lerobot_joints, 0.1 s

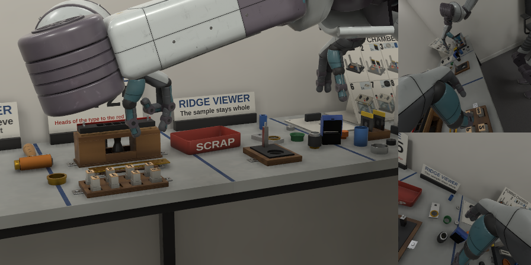R joints 93 34 -79 127 37 -98 84, 601 10 961, 0 0 -100, 100 0 0, 119, tips 21 -14 152, 30 130 154, 6 130 155. L joints -31 62 54 120 108 -72 -61, 392 509 938, 2 -4 -100, -45 89 -4, 31, tips 21 -18 153, 23 -85 155, 9 -55 93. Torso joints 464. Base. Camera -892 608 1240, 96 -15 -24, -16 -99 -1
{"right_j1.pos": 92.6, "right_j2.pos": 33.7, "right_j3.pos": -78.5, "right_j4.pos": 127.5, "right_j5.pos": 37.1, "right_j6.pos": -98.3, "right_j7.pos": 84.3, "right_grip.pos": 100, "right_thumb_x.pos": 21.3, "right_thumb_y.pos": -13.5, "right_thumb_z.pos": 151.9, "right_index_x.pos": 30.0, "right_index_y.pos": 129.6, "right_index_z.pos": 153.6, "right_middle_x.pos": 5.7, "right_middle_y.pos": 130.2, "right_middle_z.pos": 154.5, "left_j1.pos": -31.4, "left_j2.pos": 62.1, "left_j3.pos": 54.3, "left_j4.pos": 120.2, "left_j5.pos": 108.4, "left_j6.pos": -72.2, "left_j7.pos": -61.1, "left_grip.pos": 26, "left_thumb_x.pos": 21.4, "left_thumb_y.pos": -18.0, "left_thumb_z.pos": 153.0, "left_index_x.pos": 22.7, "left_index_y.pos": -85.1, "left_index_z.pos": 154.6, "left_middle_x.pos": 8.7, "left_middle_y.pos": -54.6, "left_middle_z.pos": 93.3, "t1.pos": 463.5, "forward.pos": 0.0, "left.pos": 0.0, "turn_left.pos": 0.0}

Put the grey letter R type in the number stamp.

{"right_j1.pos": 92.6, "right_j2.pos": 33.7, "right_j3.pos": -78.5, "right_j4.pos": 127.5, "right_j5.pos": 37.1, "right_j6.pos": -98.3, "right_j7.pos": 84.3, "right_grip.pos": 100, "right_thumb_x.pos": 21.2, "right_thumb_y.pos": -13.5, "right_thumb_z.pos": 151.9, "right_index_x.pos": 30.0, "right_index_y.pos": 129.5, "right_index_z.pos": 153.6, "right_middle_x.pos": 5.7, "right_middle_y.pos": 130.2, "right_middle_z.pos": 154.5, "left_j1.pos": -30.7, "left_j2.pos": 64.7, "left_j3.pos": 48.5, "left_j4.pos": 117.0, "left_j5.pos": 110.5, "left_j6.pos": -72.7, "left_j7.pos": -70.7, "left_grip.pos": 18, "left_thumb_x.pos": 21.4, "left_thumb_y.pos": -28.5, "left_thumb_z.pos": 153.0, "left_index_x.pos": 22.6, "left_index_y.pos": -82.0, "left_index_z.pos": 154.5, "left_middle_x.pos": 8.7, "left_middle_y.pos": -54.7, "left_middle_z.pos": 93.3, "t1.pos": 463.6, "forward.pos": 0.0, "left.pos": 0.0, "turn_left.pos": 0.0}
